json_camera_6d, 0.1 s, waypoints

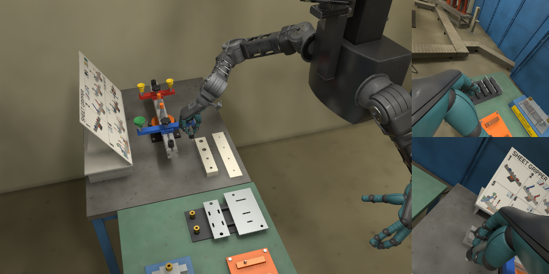R -59 -26 1573, 3 75 66, -99 11 -8, 8, tips 15 35 124, 24 57 125, 5 59 125, -11 43 56. L 414 208 967, -74 36 57, 5 -81 58, 96, tips 15 12 123, 21 -106 124, 4 -106 125, -13 -107 122. Base. Camera 1202, -3 -76 -65
{"right": {"position": [-0.059, -0.026, 1.573], "rotation": [0.136, 0.648, -0.750, -0.990, 0.115, -0.080], "gripper": 0.008, "thumb": [0.015, 0.035, 0.124], "index": [0.024, 0.057, 0.125], "middle": [0.005, 0.059, 0.125], "ring": [-0.011, 0.043, 0.056]}, "left": {"position": [0.414, 0.208, 0.967], "rotation": [-0.672, -0.455, -0.585, 0.047, -0.814, 0.579], "gripper": 0.096, "thumb": [0.015, 0.012, 0.123], "index": [0.021, -0.106, 0.124], "middle": [0.004, -0.106, 0.125], "ring": [-0.013, -0.107, 0.122]}, "base": [0.000, 0.000, 0.000]}

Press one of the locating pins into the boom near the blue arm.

{"right": {"position": [-0.118, -0.035, 1.565], "rotation": [0.137, 0.648, -0.749, -0.990, 0.114, -0.082], "gripper": 0.000, "thumb": [0.016, 0.051, 0.118], "index": [0.022, 0.049, 0.122], "middle": [0.005, 0.049, 0.120], "ring": [-0.010, 0.042, 0.056]}, "left": {"position": [0.414, 0.208, 0.967], "rotation": [-0.672, -0.455, -0.585, 0.048, -0.814, 0.579], "gripper": 0.096, "thumb": [0.015, 0.012, 0.123], "index": [0.021, -0.106, 0.124], "middle": [0.004, -0.106, 0.125], "ring": [-0.013, -0.107, 0.122]}, "base": [0.000, 0.000, -0.001]}
